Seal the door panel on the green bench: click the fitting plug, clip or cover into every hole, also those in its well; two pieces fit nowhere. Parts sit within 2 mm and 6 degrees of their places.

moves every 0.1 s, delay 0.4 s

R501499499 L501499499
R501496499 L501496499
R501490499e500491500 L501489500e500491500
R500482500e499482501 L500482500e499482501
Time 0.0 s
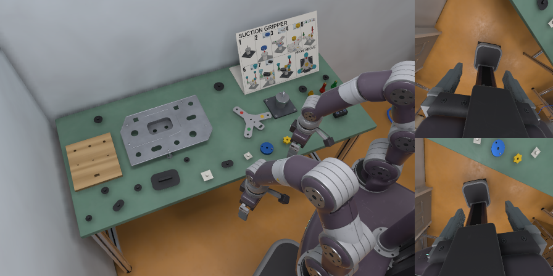C557 R584772416500600500557500582094e623661395 L539777364499600500558500581094e567665331

R500477500e499477501 L500478499e499477501
R501478499e499478500 L501479499e500478500
R501483499e498482501 L501483499e499482501
L501491500
hold
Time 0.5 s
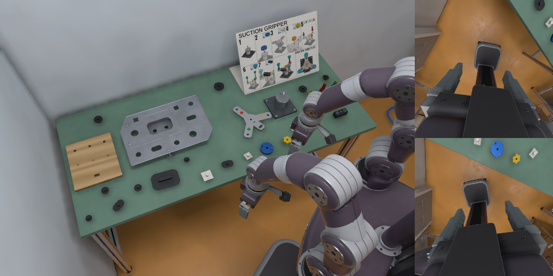C557 R584767416500600500557500582094e623657395 L539771364499600500558500581094e567661331

hold
hold
hold
B502500499
L500499499 B508500496
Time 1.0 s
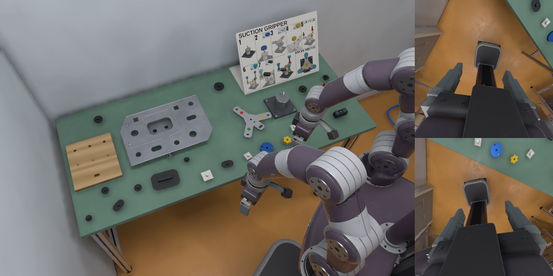C557 R584762416501600499557500582094e622650395 L539766364499600500558500581094e567654332

R500499500 B518500492
B528500489
B537499485
B544499481
B551499478
B557499475
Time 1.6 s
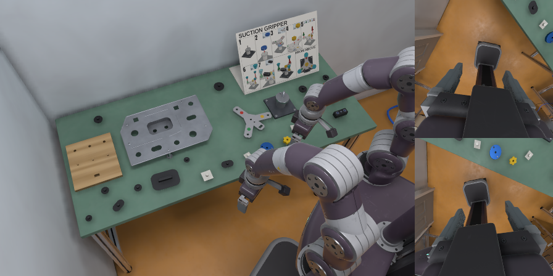C557 R582761418500600500558500581094e621650397 L537766367499600500559500581094e564654334

B562498473
B565498472
B567498472
B568499471
B566499471
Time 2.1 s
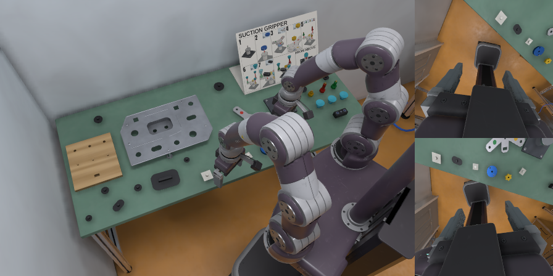C557 R568761438500600500565500576094e606650412 L518766390499600500565500576094e545654353

B564499472
B560498475
B554499477
B548499479
B540499483
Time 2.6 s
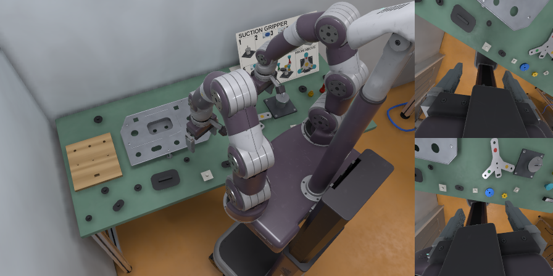C557 R550761465500600499572500569094e586650435 L496766423499600500573500569094e519654382

B532499487
B522500490
B512500494
hold
hold
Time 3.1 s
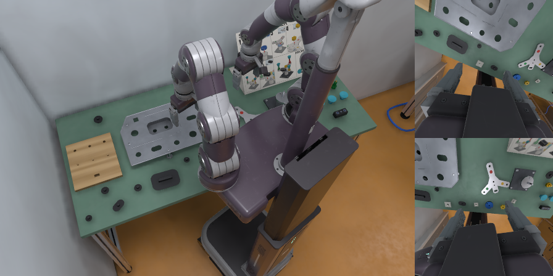C557 R540761486500600499577500564094e573650454 L483766448499600500578500563094e502654407

hold
hold
hold
hold
hold
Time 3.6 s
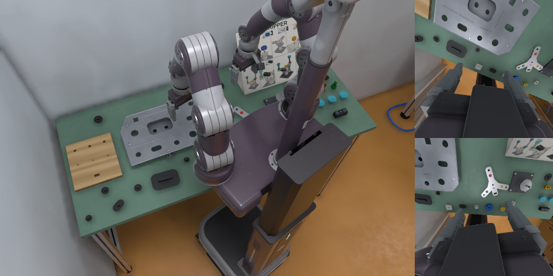C557 R539761489500600499578500563094e571650458 L481766452499600500579500562094e499654413

hold
hold
R507505504500500500460 L494505493500499500460
R513512510500501500460 L486511486500498500460
R520519515500501500460 L478518479500497500460
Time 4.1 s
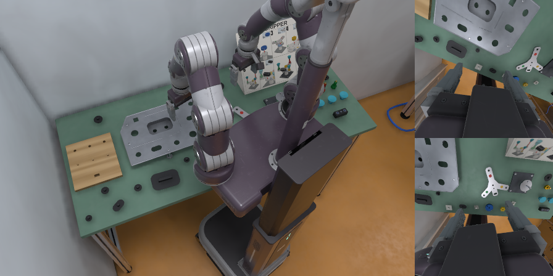C557 R539761490500600499578500563094e570650458 L481766453499600500579500562094e498654413

R526524518500501500460 L473523473500497500470
R532528519 L469527468500497500500
R536530518501501499500 L466529466500496501500
R539530515 L465529465500496501500
R540531511501502499500 L464529465500496501500
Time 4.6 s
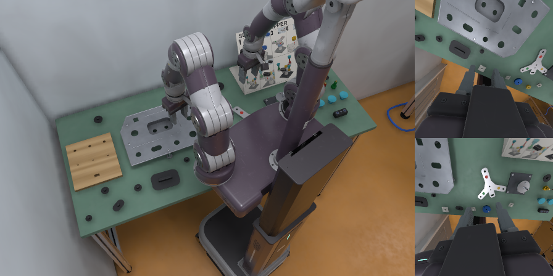C557 R545767494500600499579501562039e569652463 L475772446500600500577500564025e495655414

R541531507 L465529465499496502500
R542531502 L465530464499496502500
R543530495501501499500 L465530464499497501500
R541530489 L465529464499497501500
R539530483501501500500e530526523 L465529464499496501500
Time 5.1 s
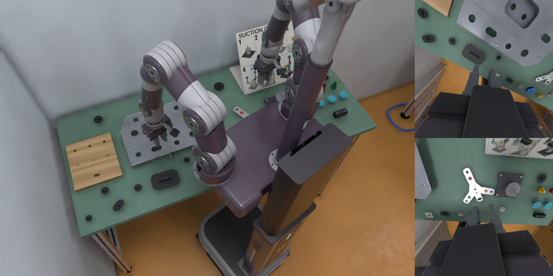C557 R561782502500600498580501560024e571659479 L459786431501600501573498569024e477663414

R537529480500502500500 L465530464500496501500
R535528478 L464530464500496502500
R533531472501501499500 L464530464499497502500
R530532469501501499500 L465530465499497501500
R527532470 L465529466499496501500
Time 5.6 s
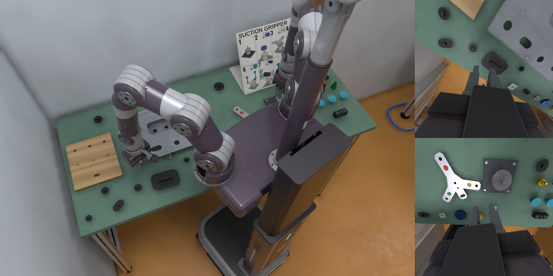C557 R584800498499600498581502559024e583672496 L439803411501600500567499574024e457677407

R519532476500501499500 L470526470499496501500
R511530485500502499500 L476522476499497501500
R505523492 L484517484500497501500
R502516496 L490513490
R501508499 L495507495
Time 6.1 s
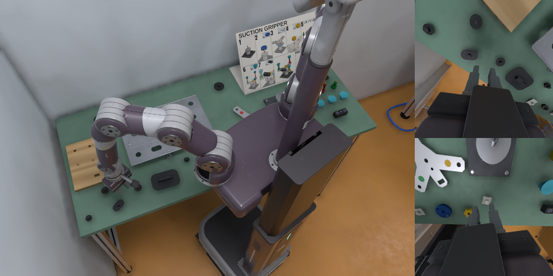C557 R599817485499600499582502557024e606689500 L420819394501600500563499578024e442693394

R501504500 L498503498
L499500499
hold
hold
hold
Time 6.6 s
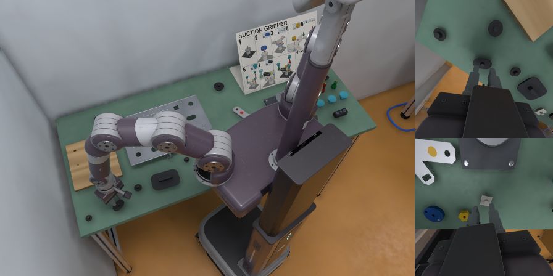C557 R601826482499600499583501556024e612702502 L414826387501600501560499580024e437703388

hold
hold
L502499500
hold
L501499499
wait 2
R503509501 L501508498499499500500
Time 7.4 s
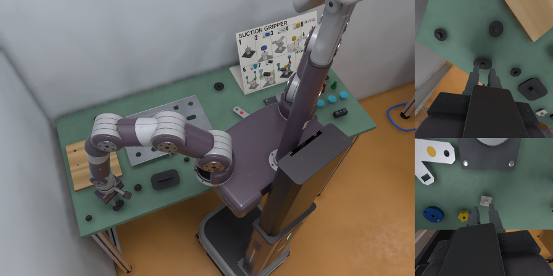C557 R601826482499600499583501556024e612703502 L414826387500600500560500580024e437703388

R505518502 L501517497499499501500
R504522501 L501521497
R502520500 L500519498
R501514500 L501514499
R501508500 L501508500
hold
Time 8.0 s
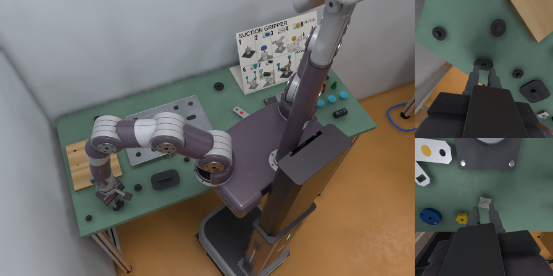C557 R602829482499600499583501556024e614707502 L414828387500600500559500580024e436706388

hold
hold
R500500500 L500500499
R500500500500500500476 L500500499500500500476
hold
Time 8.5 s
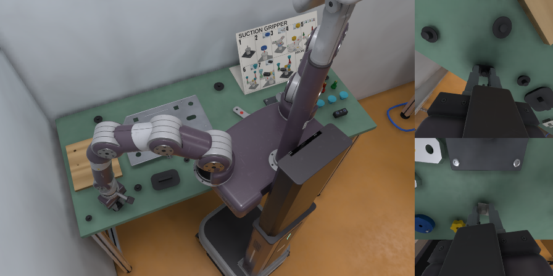C557 R603837482499600499583501556024e615714503 L414836386500600499559501580024e435712387

L501499500
hold
R501498499 L501498500
R501489499 L500494500
R500478500 L501489500
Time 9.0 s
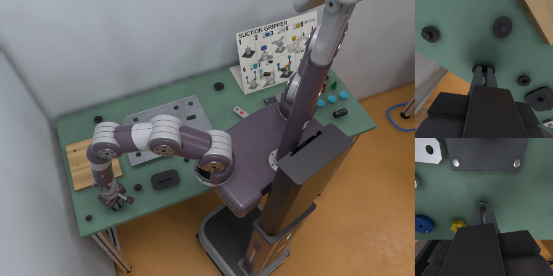C557 R602837483500600499583501556011e614714503 L414836386500600499559501580011e435712387

R500465500 L502483502500501500500
R497457502500499500500 L504479505500503500500
R485459510 L507480511500505500500
R470468519499498500500 L510485517500506499500
R458480526 L512489522500506499500
R451491529500497501500 L513491524500506499500
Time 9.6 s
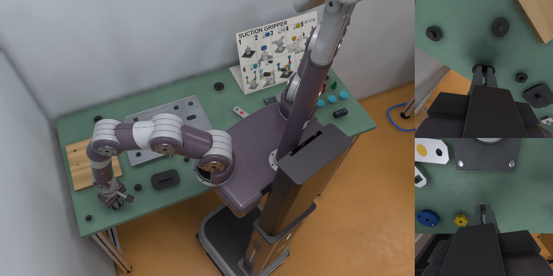C557 R602828483500600499583501556011e613705502 L415832387499600499560501580011e436708388

R449497528 L514492524501506500500
R448498525500498502500 L515492523501507500500
R448498522500498502500 L516493522501507500500
R447498521501497501500 L515492522500506500500
R446499519 L514492523500506500500
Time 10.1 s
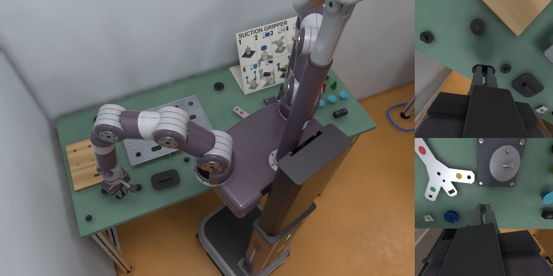C557 R586814492502600499581499558011e587688504 L419825396500600499568501574011e439700395

R445500517500498501500 L514493524500506499500
R444500515500498501500 L515493524501507499500
R443499513500497501500 L515493524501507500500
R441499511 L515493523500506500500
R441499507501498501500 L515494523500506500500
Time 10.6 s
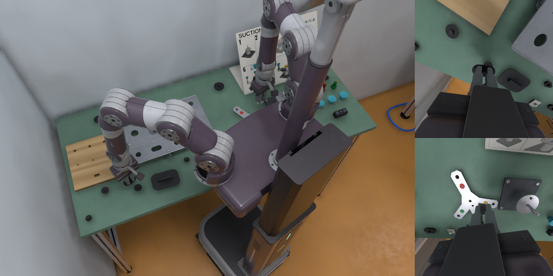C557 R559814504502600499579499561011e560687501 L426821408499600499576501565011e444696405

R441500503500498501500 L516495523500506499500
R441500501500498501500 L515496524501506500500
R441501498500498501500 L514496524501507500500
R442500495500498501500 L514497524500507500500
R442500492500498502500 L515497524500506500500
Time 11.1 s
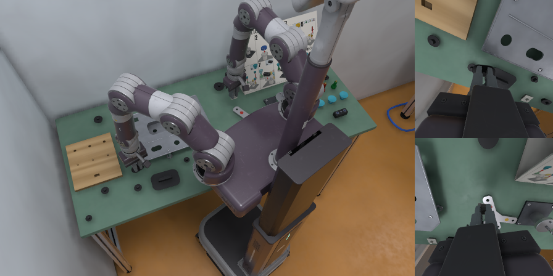C557 R529814510501600500577499564011e541689496 L434818421499600499583501556011e449693415

R442500491500497502500 L516497524501506500500
R443500488 L516497524501506499500
R445500486500498501500 L515498524500506499500
R452501486500498501500 L513500521500506500500
R461502488500498501500 L510501517501506500500
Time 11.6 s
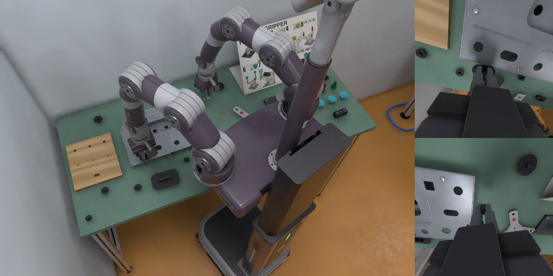C557 R499815508501600500575499567011e527696488 L441816434499600499589501546011e456691425

R473504491500498501500 L508501511501505500500
R483505494 L506501507500503500500
R492503496 L503501503500502500500
R497502498 L502501501
hold
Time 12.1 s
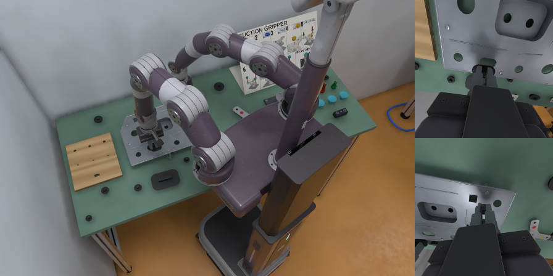C557 R473816502501600500572500570011e516707481 L447816445500600500593501536011e462692433

L501499500
hold
hold
hold
hold
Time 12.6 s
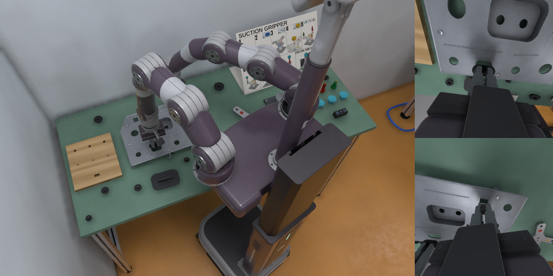C557 R468817500501600499571500570011e514712479 L448817447500600500594500533011e463693434

hold
R502498499
hold
R502498500
R502499500
hold
L502500500
R501504499500502500500 L502504500
R501508499500504500500 L502508500
R501511499 L501511500
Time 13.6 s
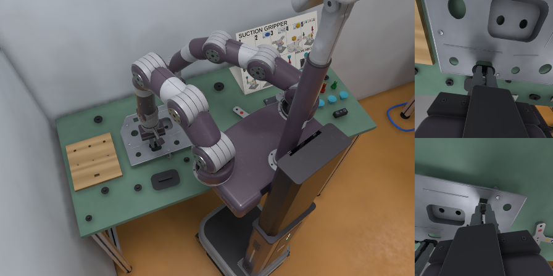C557 R468817500501600499571500570011e514712479 L448817447500600500594500533011e463692434

R501511500500501501500 L501511500
R501511500 L501511499
R502510500 L502510499
R501511499 L502510500
R502513499 L502512500
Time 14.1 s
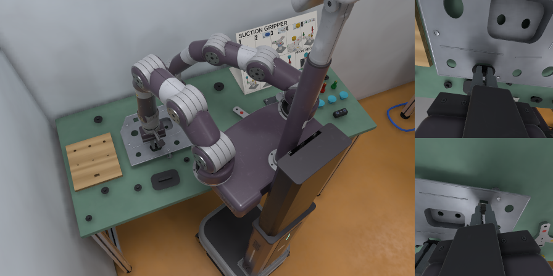C557 R468821500501600499573500568011e513714480 L448821447500600500594500533011e462695435

R503510499 L501511500500499500500
R503508499
hold
hold
R503502499 L501502500
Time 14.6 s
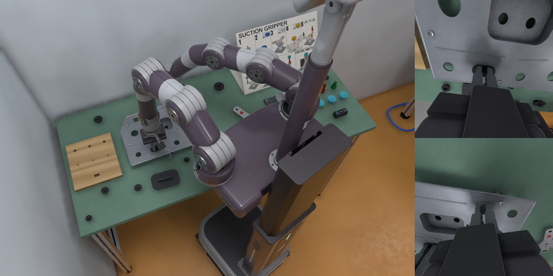C557 R467825500500600500573500568011e513719480 L448825447499600500594501533011e461700436

R502497499 L501498500
R503496499 L501497500
hold
R503495499
hold
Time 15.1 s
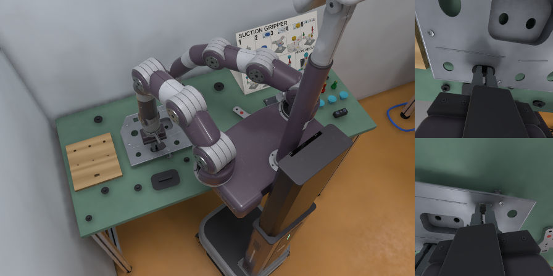C557 R467825500500600500573501568011e513719480 L448825447499600500594501533011e461700436

R502495499500500500512 L501497500501500500512
hold
L502498499500500500500
hold
R502499500 L501499500
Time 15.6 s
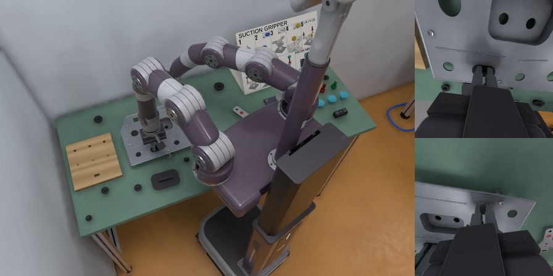C557 R467825500500600499573500568011e513718480 L448825447500600500594500534014e461699436

R503491501 L500494500
R507482502 L500489498
R521480506 L498484495
R536486510 L495483490
R546493514 L489487485
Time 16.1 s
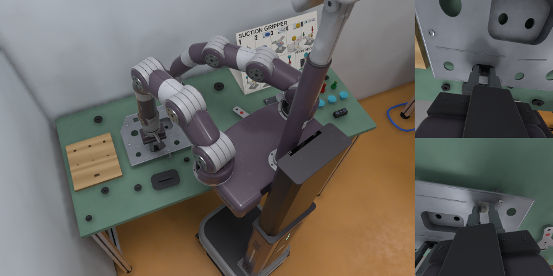C557 R468824500500600499573500568023e513717480 L448824447500600500594500534023e461699436

R552497516 L485494481
R554499516 L483498479500499500500
R554500516 L483500478
R554500516 L483500478
R554499516 L483501478499499501500
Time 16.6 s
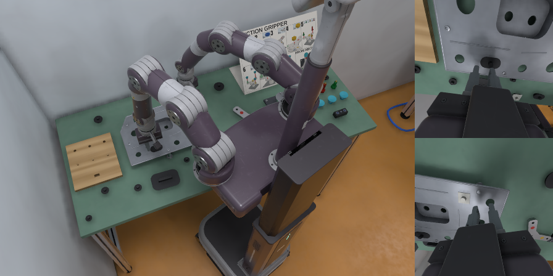C557 R483817505499600500573501568023e519705484 L445817443500600500594500533023e460693431

R554499517 L483501478
R555500517 L484502478
R555500517 L483502478
R554500516 L483501478
R554500516 L483501478500499500500
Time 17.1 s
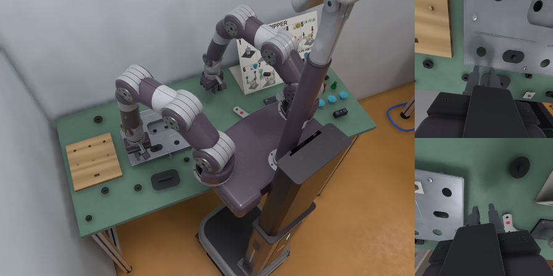C557 R510817514499600499573501568023e532697493 L435818431500600500594500535023e453693422

R554500517 L483502478
R555500517500500498500 L482502478
R555499517 L483502478
R554499516 L483501478500499501500
R554500516 L483501477
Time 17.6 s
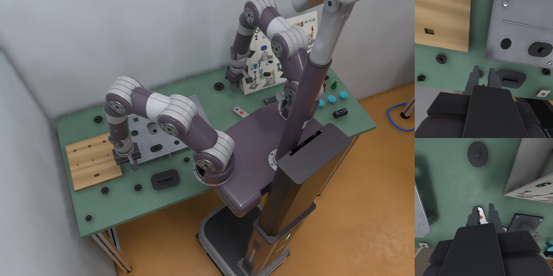C557 R537817523499600499573501568023e548693503 L426819420500600500593500536023e447695413

R555500516 L483502478
R555500517 L483502478
R555500518 L482501478
R554500517 L482502478499499501500
R554499517 L483502478
